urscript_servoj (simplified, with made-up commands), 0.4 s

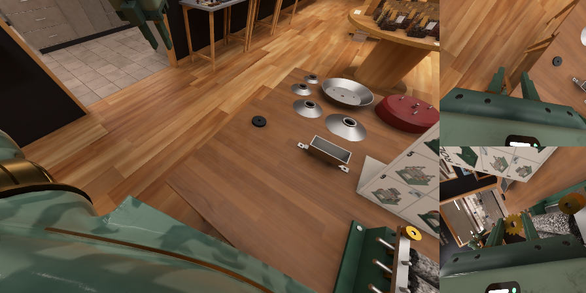R joints 104 122 -106 111 -51 70 -12, 327 -455 1007, 56 69 -45, -33 -31 -89, 37. L joints 146 62 -120 100 132 -100 75, 521 373 1148, 34 0 -94, 17 -98 6, 35. Torso joints 294. Base. Camera 149 29 1319, 53 23 -82, 40 -92 0
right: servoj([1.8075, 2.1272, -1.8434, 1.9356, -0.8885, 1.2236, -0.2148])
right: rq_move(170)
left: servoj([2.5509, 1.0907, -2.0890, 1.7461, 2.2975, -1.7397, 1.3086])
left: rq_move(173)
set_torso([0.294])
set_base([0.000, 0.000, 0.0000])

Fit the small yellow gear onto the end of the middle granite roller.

right: servoj([1.9225, 2.3023, -2.0414, 1.6977, -0.6899, 1.4807, -0.4833])
right: rq_move(193)
left: servoj([2.5518, 1.0886, -2.0888, 1.7444, 2.2985, -1.7411, 1.3094])
set_base([0.000, 0.000, 0.0003])
